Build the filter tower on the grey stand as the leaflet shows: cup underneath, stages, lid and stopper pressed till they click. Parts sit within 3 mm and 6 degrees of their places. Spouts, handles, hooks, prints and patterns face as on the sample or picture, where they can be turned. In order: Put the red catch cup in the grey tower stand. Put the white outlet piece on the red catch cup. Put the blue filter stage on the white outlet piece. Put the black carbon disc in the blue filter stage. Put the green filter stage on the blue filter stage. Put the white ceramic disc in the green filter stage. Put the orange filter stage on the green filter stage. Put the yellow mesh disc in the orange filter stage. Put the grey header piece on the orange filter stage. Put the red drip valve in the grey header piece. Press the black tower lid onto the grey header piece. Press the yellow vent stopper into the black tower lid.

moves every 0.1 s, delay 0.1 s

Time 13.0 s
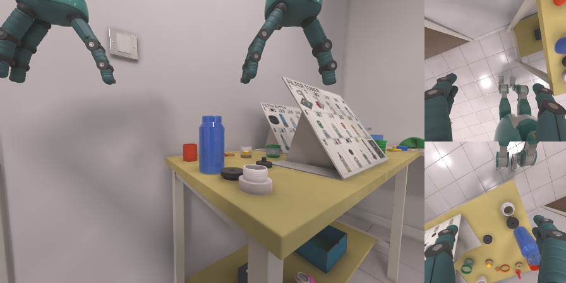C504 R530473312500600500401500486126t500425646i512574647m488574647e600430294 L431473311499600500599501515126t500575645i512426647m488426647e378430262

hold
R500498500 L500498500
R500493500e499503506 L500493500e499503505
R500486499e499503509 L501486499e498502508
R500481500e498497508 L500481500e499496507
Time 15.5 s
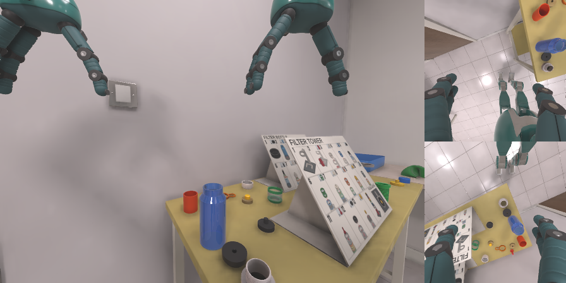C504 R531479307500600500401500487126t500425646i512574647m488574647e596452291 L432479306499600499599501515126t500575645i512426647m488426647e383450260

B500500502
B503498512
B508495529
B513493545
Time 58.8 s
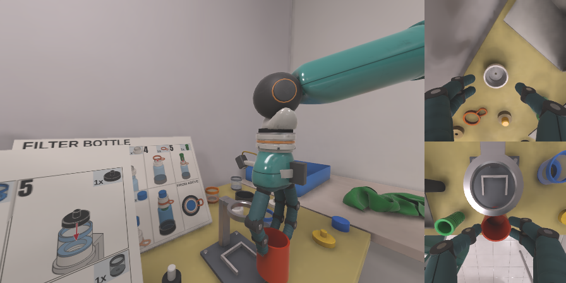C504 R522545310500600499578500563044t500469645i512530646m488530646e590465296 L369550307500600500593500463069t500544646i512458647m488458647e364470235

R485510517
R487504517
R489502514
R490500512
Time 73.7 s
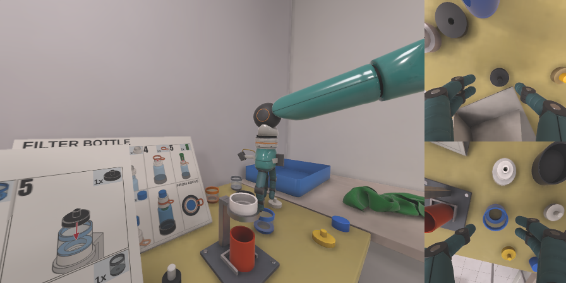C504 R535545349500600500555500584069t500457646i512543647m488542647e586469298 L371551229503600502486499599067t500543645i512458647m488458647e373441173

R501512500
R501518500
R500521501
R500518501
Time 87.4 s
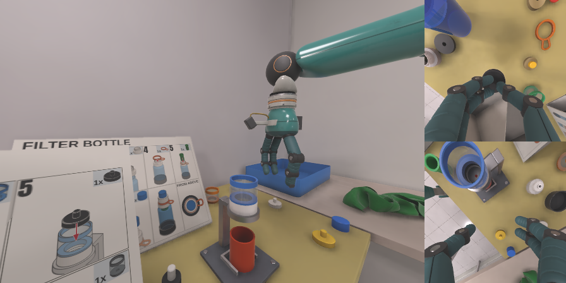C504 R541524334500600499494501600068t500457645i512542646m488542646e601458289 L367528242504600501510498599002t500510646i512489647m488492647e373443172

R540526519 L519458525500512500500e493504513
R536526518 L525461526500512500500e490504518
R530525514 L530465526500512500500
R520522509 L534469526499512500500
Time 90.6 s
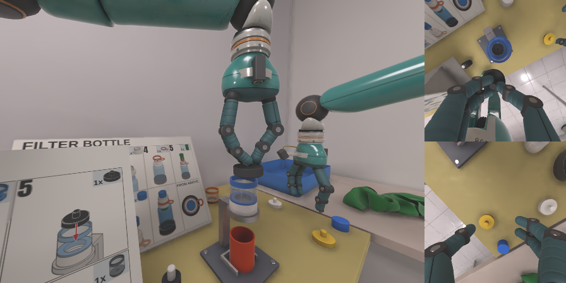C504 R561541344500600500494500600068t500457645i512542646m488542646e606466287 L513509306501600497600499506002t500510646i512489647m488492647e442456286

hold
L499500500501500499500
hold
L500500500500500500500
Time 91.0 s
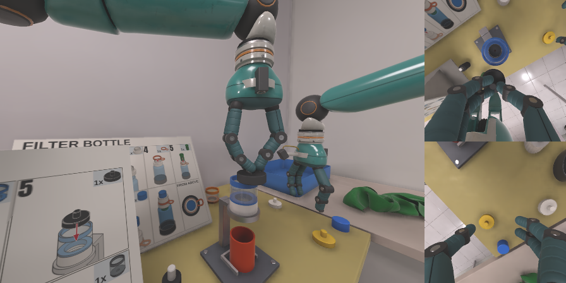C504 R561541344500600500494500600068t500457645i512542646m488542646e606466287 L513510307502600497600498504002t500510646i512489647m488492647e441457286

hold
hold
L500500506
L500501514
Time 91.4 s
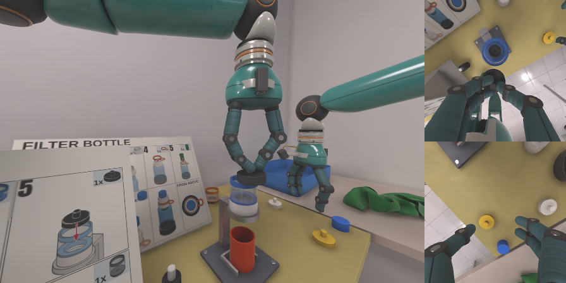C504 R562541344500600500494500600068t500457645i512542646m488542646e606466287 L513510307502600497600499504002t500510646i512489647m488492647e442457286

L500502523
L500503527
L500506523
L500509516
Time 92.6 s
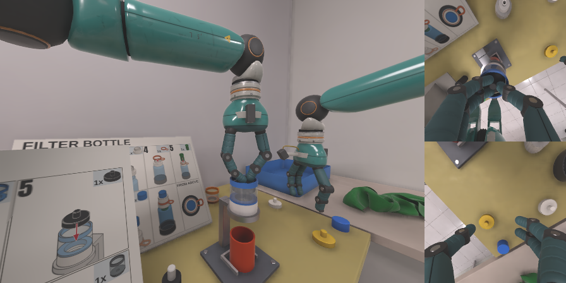C504 R562541344500600500494500600068t500457645i512542646m488542646e606466287 L513520320501600497600499504002t500510646i512489647m488492647e447463287

hold
Lt500498499i500502499m500501499
L500500500500499500500t500501500i500501500m500501500
Lt500502500i500498500m500498500
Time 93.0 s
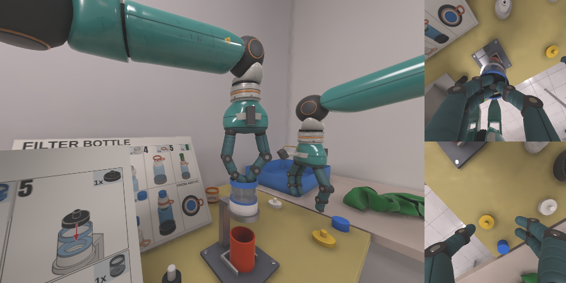C504 R562541344500600500494500600068t500457645i512542646m488542646e606466287 L513520320501600497600499505003t500510646i512489647m488491647e447463287

Lt500503500i500497500m500497500
Lt500504500i500496500m500495500
Lt500504500i500495500
Lt500505500m500496500
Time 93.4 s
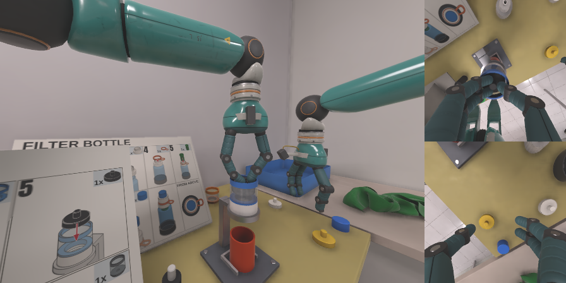C504 R562541344500600500494500600068t500457645i512542646m488542646e606466287 L513520320501600497600499505007t500512645i512488646m488488647e447463287

Li500495501m500498500
L501500500t500505501i500494501m500498500
Lt500506501
L500499500t500511502i500489501m500493500
L500492500t500522501i500479501m500483500
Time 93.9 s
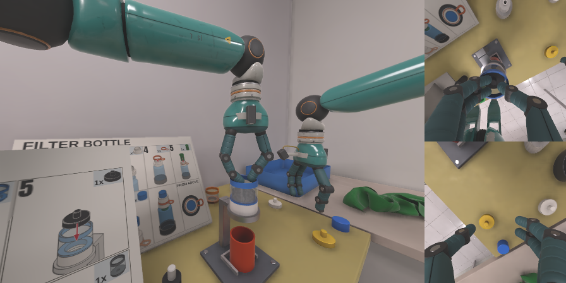C504 R562541344500600500494500600068t500457645i512542646m488542646e606466287 L513520320501600497600499505010t500513644i512485646m488486646e447463287

L498484500t500533500i500468500m500472499
L483480500t500542497i500459497m500467498
L466482499t500522499i500480499m500482500
L454489499t500504500i500497500m500494500
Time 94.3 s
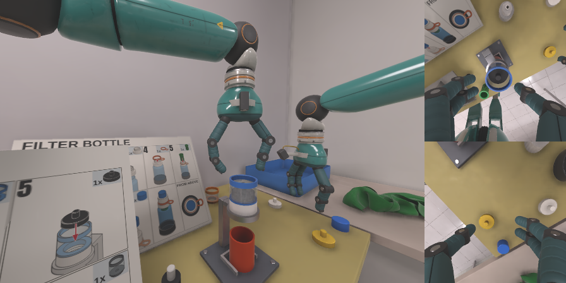C504 R561541344500600500494500600068t500457645i512542646m488542646e606466287 L506512320501600497600499505082t500551644i512449645m488456646e439459286

L448497499t500493502i500508502
L447502500i500508501
L448504500t500496501
L448506498500500501500
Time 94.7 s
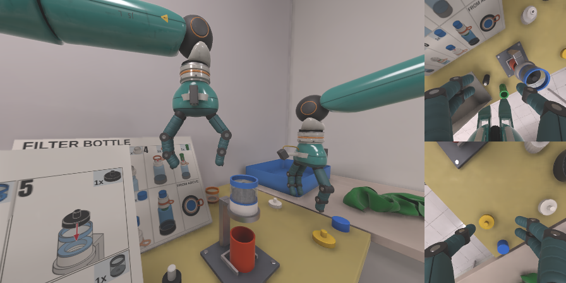C504 R562541344500600500494500600068t500457645i512542646m488542646e606466287 L483512320502600497600499505071t500545645i512457647m488457646e418459283

L448507497
L448508495e457501481
L449509492500500500500
L450510488
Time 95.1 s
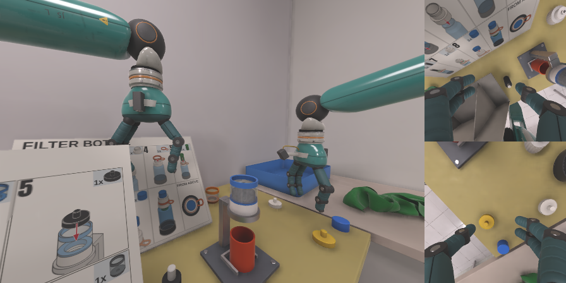C504 R562541344500600500494500600068t500457645i512542646m488542646e606466287 L459516317501600498600499505070t500544646i512457646m488457646e398461275

L451511486
L452512483
L453513480501500501500
L456514478
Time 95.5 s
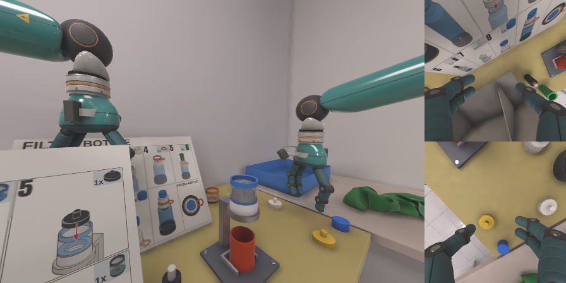C504 R562541344500600500494500600068t500457645i512542646m488542646e606466287 L438521309501600499600499505070t500544646i512457646m488457646e381462261

L456515475
L458516472
L460516471e475494458
L460517470500500500500
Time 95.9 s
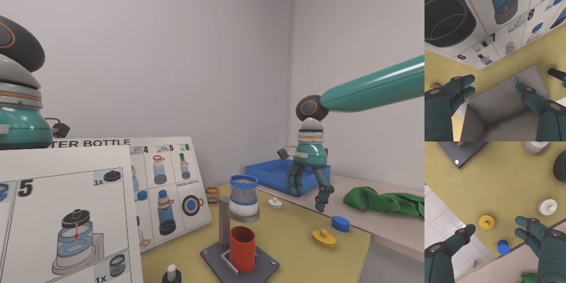C504 R562541344500600500494500600068t500457645i512542646m488542646e606466287 L419528297500600499600500505070t500544646i512457646m488457646e369462243

L462517469
L462519469
L463521470
L465522472501500500500
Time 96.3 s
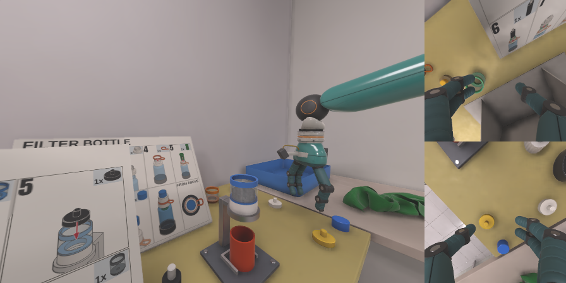C504 R562541344500600500494500600068t500457645i512542646m488542646e606466287 L403536283501600499600499505070t500544646i512457646m488457646e362459224

L469522475
L480520483500500501500
L490516492
L496509497
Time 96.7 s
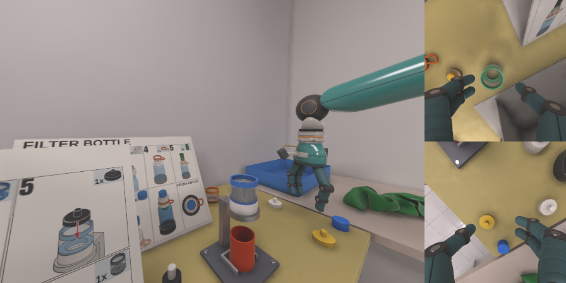C504 R562541344500600500494500600068t500457645i512542646m488542646e606466287 L393545276500600500600500505070t500544646i512457646m488457646e361457215

hold
hold
L499505499
L499512498
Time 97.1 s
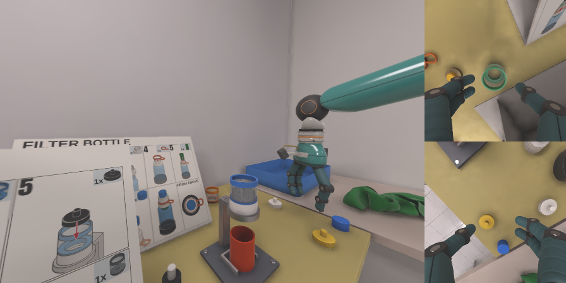C504 R562541344500600500494500600068t500457645i512542646m488542646e606466287 L393546275500600500600500505070t500544646i512457646m488457646e361458215

L499518498
L499521499
L500518499
L500513500
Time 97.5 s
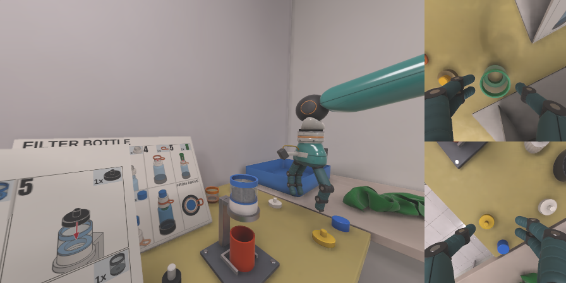C504 R562541344500600500494500600068t500457645i512542646m488542646e606466287 L393554274500600500600500505070t500544646i512457646m488457646e361461217

L500507500
hold
hold
hold
Lt500496500i500505500m500505500
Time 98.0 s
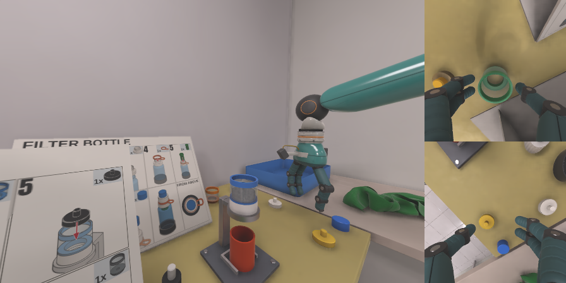C504 R562541344500600500494500600068t500457645i512542646m488542646e606466287 L392556274500600500600500505069t500544646i512457646m488457646e360462217

hold
Lt500496500i500505500m500505500
Lt500495500i500505500m500505500
Lt500495500i500505500m500505500
Lt500495500i500505500m500505500
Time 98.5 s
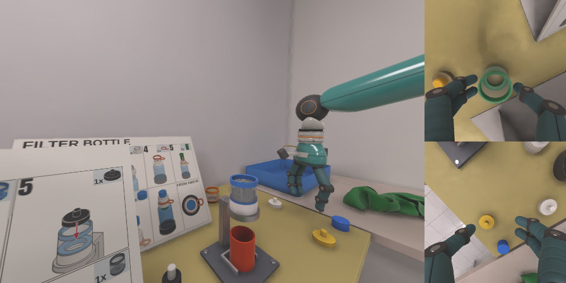C504 R562541344500600500494500600068t500457645i512542646m488542646e606466287 L393556274500600500600500505058t500539646i512463646m488463646e360462217

Lt500495500i500505500m500505500
L501499501t500495500i500505500m500505500
L504493502t500499500i500501500m500505500
L509486505t500495499i500503500m500503500
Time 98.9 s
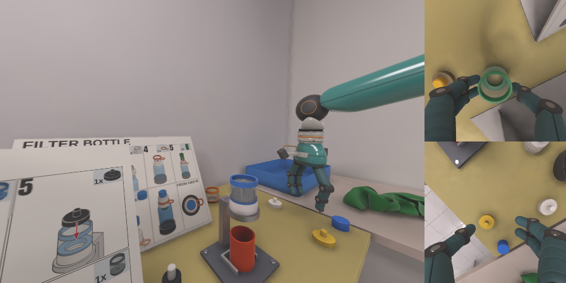C504 R562541344500600500494500600068t500457645i512542646m488542646e606466287 L393556275500600500600500505050t500535646i512467647m488467646e361461217

L520480512t500485496i500510498m500509498
L531476518t500476493i500517496m500516496e505501524
L537475523t500475492i500519495m500518495
L539475527t500475492i500520495m500519495
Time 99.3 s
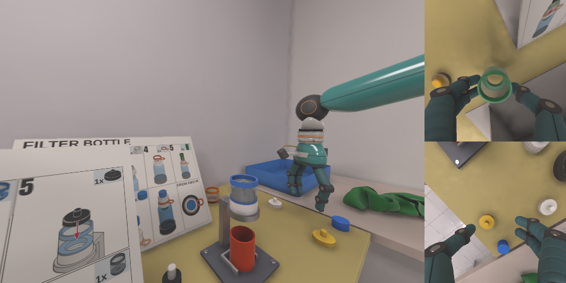C504 R562541344500600500494500600068t500457645i512542646m488542646e606466287 L403546281500600500600500505047t500532645i512468646m488468646e362462226

L540478529
L539479529t500476493
L539480530m500519495
L540481531
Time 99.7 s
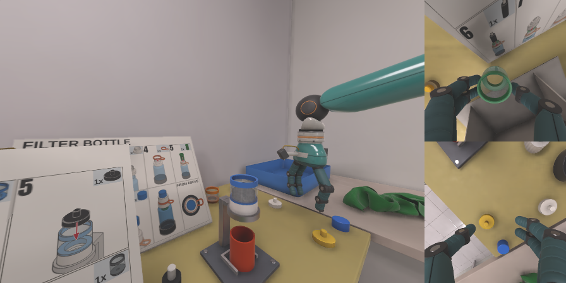C504 R562541344500600500494500600068t500457645i512542646m488542646e606466287 L420537294500600500600500505047t500532645i512468646m488468646e369465245

L540482530e526500540
L540481529e530497539
L541481527e532497536
L543481525e534496534
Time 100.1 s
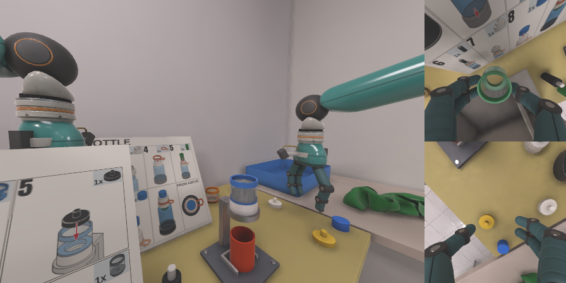C504 R562541344500600500494500600068t500457645i512542646m488542646e606466287 L438528307500600500600500505047t500532645i512468646m488468646e382465262

L544480522
L545480518
L547478514
L548479509
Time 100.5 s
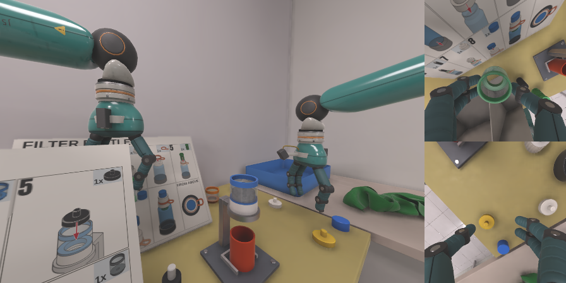C504 R562541344500600500494500600068t500457645i512542646m488542646e606466287 L458519316500600500600500505047t500532645i512468646m488468646e399462275

L548479504
L548479499
L548480494
L549481490
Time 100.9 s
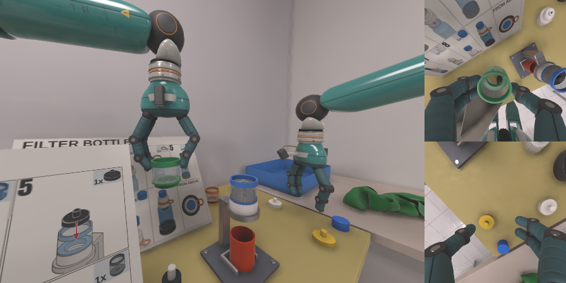C504 R562541344500600500494500600068t500457645i512542646m488542646e606466287 L479510317500600500600500505047t500532645i512468646m488468646e416457283

L549484488
L549489487
L547496485
L542502484
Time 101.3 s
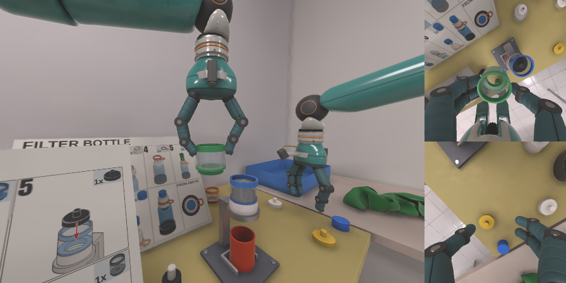C504 R562541344500600500494500600068t500457645i512542646m488542646e606466287 L501504312500600500600500505047t500532645i512468646m488468646e434454285

L530506487
L518507491
L508504496
L502501499
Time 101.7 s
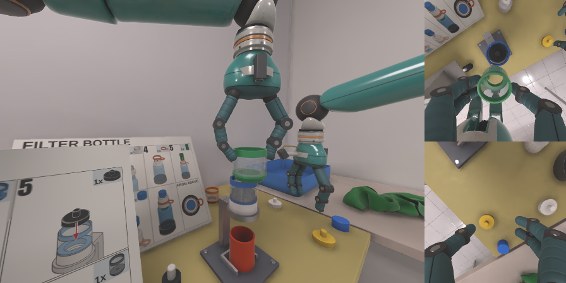C504 R561541344500600500494500600068t500457645i512542646m488542646e606466287 L513506307500600500600500505047t500532645i512468646m488468646e442455286

hold
hold
L500501507t500467488i500527492m500527492
L499502515t500465486i500529491m500529491
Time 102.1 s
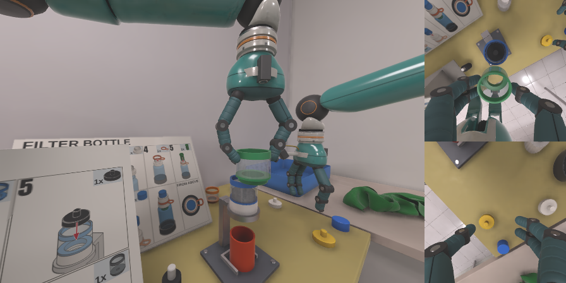C504 R562541344500600500494500600068t500457645i512542646m488542646e606466287 L513506308500600500600500505047t500532645i512468646m488468646e442455286

L499502522
L499502526t500465486i500530491
L499505522
L499508515
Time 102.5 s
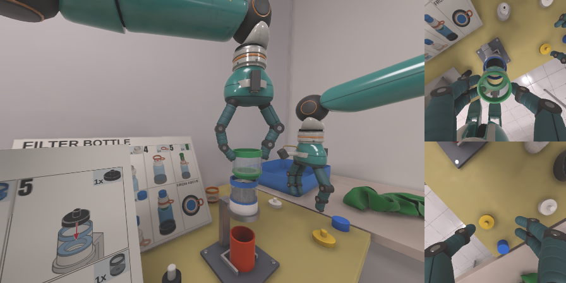C504 R562541344500600500494500600068t500457645i512542646m488542646e606466287 L513508318500600500600500505046t500532645i512468646m488468646e446456286

L499509508
L500510503
L500512500
L500513499
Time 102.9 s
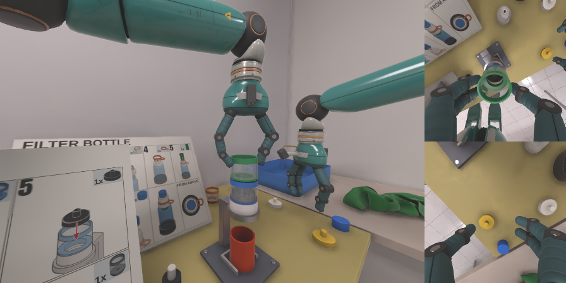C504 R562541344500600500494500600068t500457645i512542646m488542646e606466287 L513512320500600500600500505046t500532645i512468646m488468646e446458286

L500516500
L500519500t500464485i500529491
L499519500
L500517500
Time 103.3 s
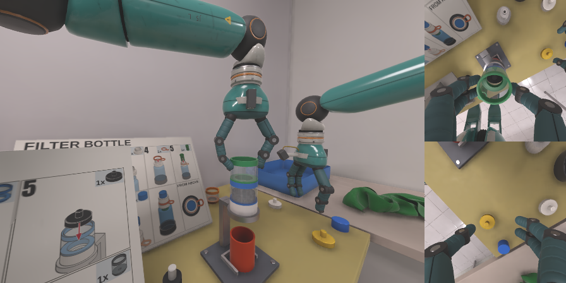C503 R562542344500600500494500600068t500457645i512542646m488542646e606466287 L513513321500600501600500505046t500531644i512468646m488468645e446459287

L500510500
L500502500
L500501500
hold
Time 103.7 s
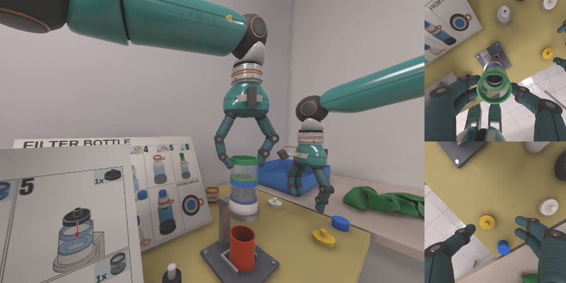C504 R562541344500600500494500600068t500457645i512542646m488542646e606466287 L513512320499600500600501505046t500531644i512468646m488468646e447458286

hold
hold
L499500500
L499497499
hold
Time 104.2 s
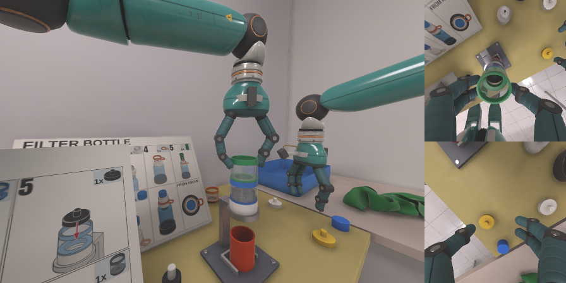C504 R562541344500600500494500600068t500457645i512542646m488542646e606466287 L512512320500600500600500505046t500531644i512468646m488468646e446458286

hold
hold
R496495498t500508500i500491500m500491500 L500499500t500481495i500515497m500515497
R490488497t500512500i500488500m500488500 L500501500t500499500i500501500m500500501
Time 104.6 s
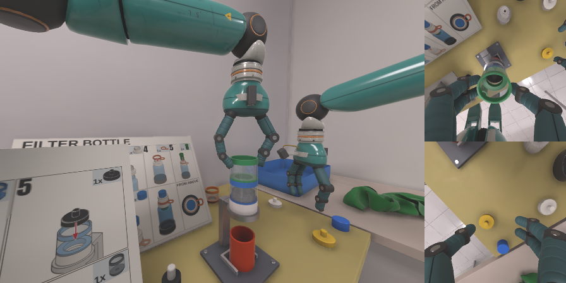C504 R561541344500600500494500600068t500457645i512542646m488542646e606465287 L512512320500600500600500505046t500531644i512468646m488468646e446458286

R482480496t500512500i500488500m500488500 Lt500502500i500499500m500499500
R475475494500499500500t500512500i500488500m500488500e490486505 Lt500502500i500497500m500498500
R473474493t500512500i500488500m500489500 L500500500t500503500i500497500m500497500
R474474494t500512500i500488500m500489500 L500497500t500507500i500492500m500492500
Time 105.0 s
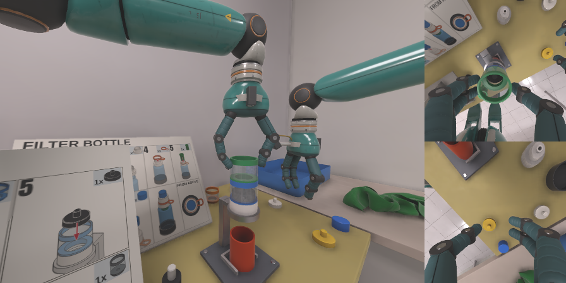C504 R553531342500600501494499600040t500471646i512528646m488528646e603460288 L513512320500600500600500505052t500535645i512465646m488466646e447458286

R479483495499499500500t500505500i500496500m500496500 L500492500t500510500i500492500m500491500
R486489497t500504499i500498500m500497500 L499484500t500507500i500494500m500493500
R494496498t500503500i500497500m500498500 L496478500500498500500m500497500
Rt500504500i500496500m500496500 L491473500500495500500
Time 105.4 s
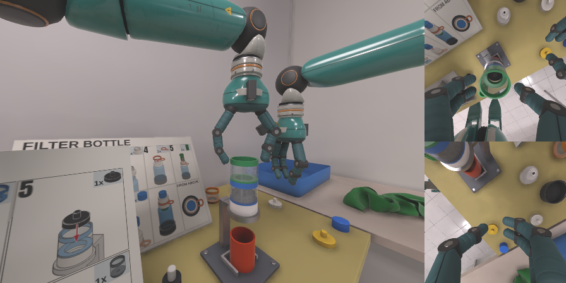C504 R545524340500600500493500600024t500480645i512521646m488521646e599458290 L512507320500600500600500505068t500543645i512458646m488458647e446455285

Ri500496500m500496500 L477473501500491500500
Rt500501500i500499500m500500501 L463476503500488500500
Rt500503499i500498500m500498500 L455481504500487500500
Rt500500501m500498500 L452486504499486500500
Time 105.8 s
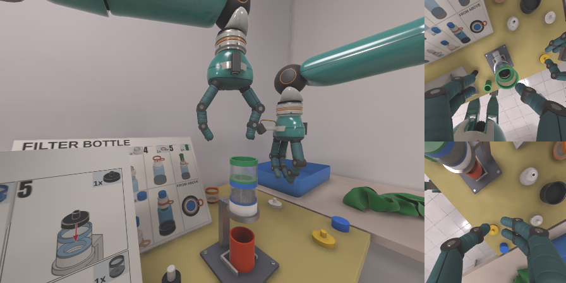C504 R545525340500600500493500600018t500483645i512517646m488518647e599459290 L500496321500600500598500520068t500543645i512458646m488458647e434450284

Rt500503499 L452489503499486500500
Rt500499500 L452489503500487500500
Rt500499500 L452489504500487500500
L451490504499487500500
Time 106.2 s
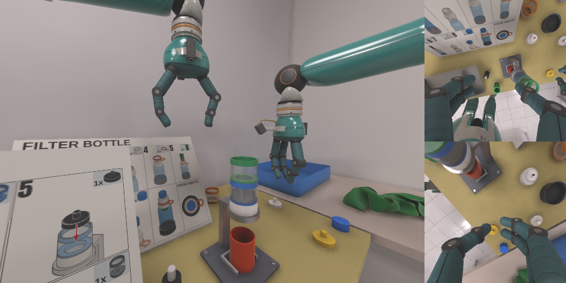C504 R545525340500600500493500600015t500484645i512516646m488516646e599459290 L478491322500600500592500540068t500543645i512458646m488458647e416448280

L451490504499487500500
L452489504500487500500e470493485
L452489503500487500500
L452490503500487501500e475490482
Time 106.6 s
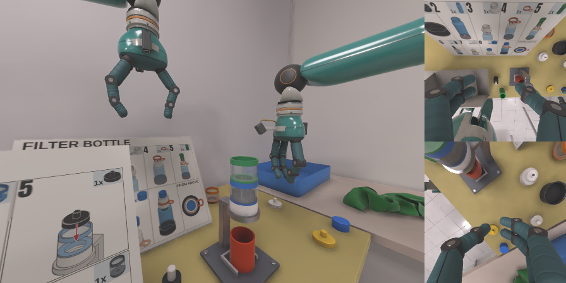C504 R545524340500600500493500600016t500483645i512516646m488516646e600459290 L457486324501600500582499558068t500543645i512458646m488458647e403445273

L451489504500486501500e478487481
L452491504500487500500e479492482
R500501500 L454496504500488500500
L459498504500489500500
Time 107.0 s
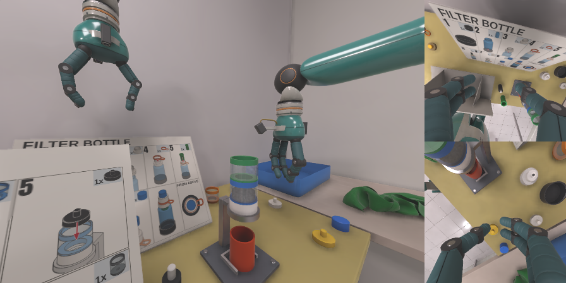C504 R545524340500600500493500600016t500483645i512516646m488516646e600458290 L435482325500600500568500573068t500543645i512458646m488458647e393442265

L472505502500491500500
L485508501500495501500
L494505501500498501500
hold
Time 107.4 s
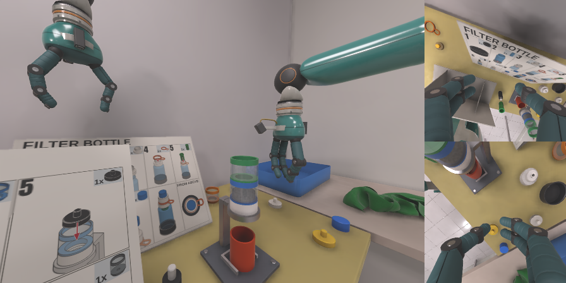C504 R545524340500600500493500600016t500483645i512516646m488516646e600458290 L424483326500600500560500580068t500543645i512458646m488458647e389444263

hold
hold
B501498501
B502494502
B504490503
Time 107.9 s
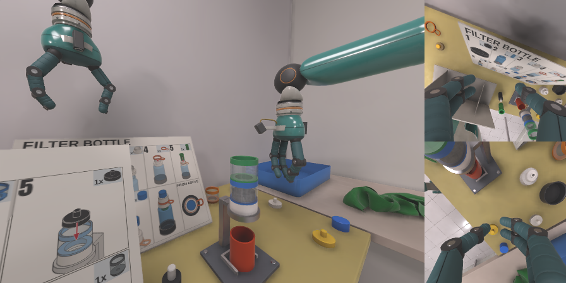C504 R545524340500600500493500600016t500483645i512516646m488516646e600458291 L424483326500600500559500580068t500543645i512458646m488458647e390444263

B507486504
B509482505
B510479506
B511476507
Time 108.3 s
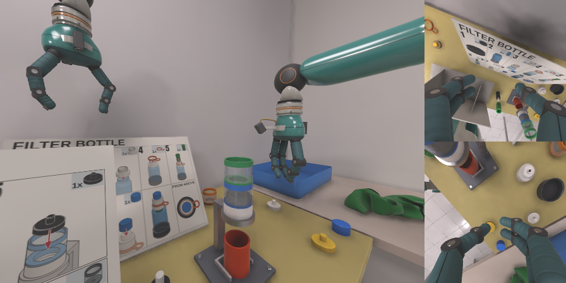C504 R545524340500600500493500600016t500483645i512516646m488516646e601458291 L424483326500600500559500580068t500543645i512458646m488458647e391444264

B512473508
B513470509
B515468509
B516466510
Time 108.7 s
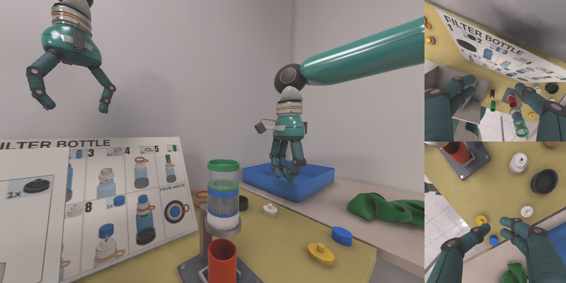C504 R545524340500600500493500600016t500483645i512516646m488516646e601458292 L424483326500600500559500580068t500543645i512458646m488458647e391444264

B516464511
B517463511
B517463511
B517463511
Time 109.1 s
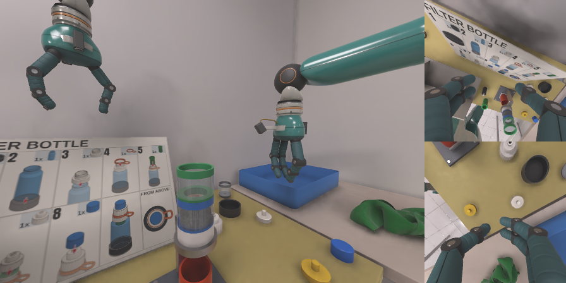C504 R545524340500600500493500600016t500483645i512516646m488516646e601458292 L424483326500600500559500580068t500543645i512458646m488458647e391444264

B517463511
B517464510
B516465510
B515467510
